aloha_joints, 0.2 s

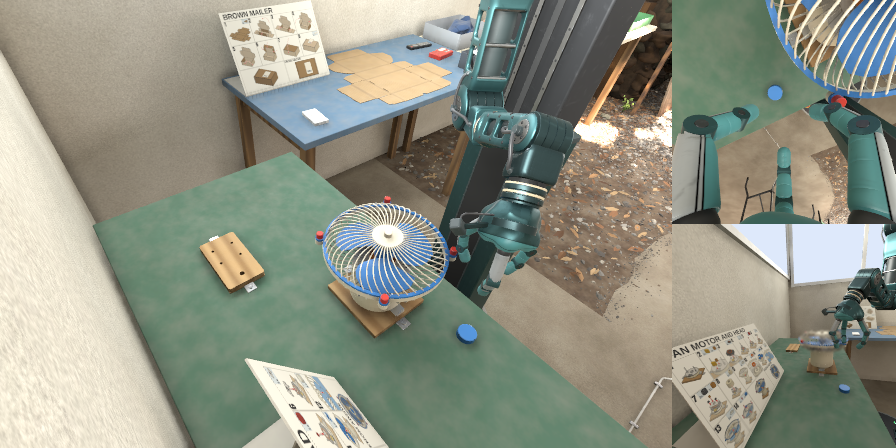R joints -68 0 115 -14 -78 -161, 237 318 972, 0 -1 -100, -68 -73 0, 68, tips 0 -42 152, 37 21 152, -37 21 152. Torso joints 828. Base. Camera 671 594 1479, -31 -65 -69, -92 38 5
[-1.184, 0.007, 2.010, -0.238, -1.362, -2.810, 0.46, 0.000, -0.042, 0.152, 0.037, 0.021, 0.152, -0.037, 0.021, 0.152, 0.828, 0.000, 0.000, 0.000]

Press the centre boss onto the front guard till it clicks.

[-1.198, -0.001, 1.763, -0.224, -1.096, -2.794, 0.46, 0.000, -0.042, 0.152, 0.037, 0.022, 0.152, -0.037, 0.021, 0.152, 0.828, 0.000, 0.000, 0.000]
